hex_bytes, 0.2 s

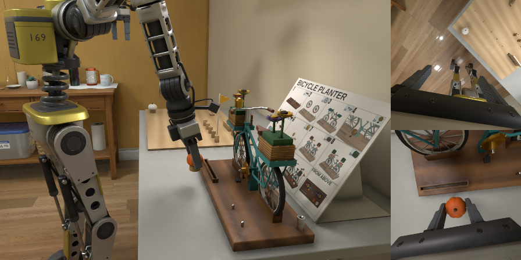R 2 327 767, 25 96 8, 27 1 -96, 44. L -340 23 1468, 0 100 0, 65 0 -76, 110. Base. Camera 404, 0 30 95, 100 -1 0

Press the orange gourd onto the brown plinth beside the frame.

86A9E080D7F7802848B0B800800800800800800000800800800
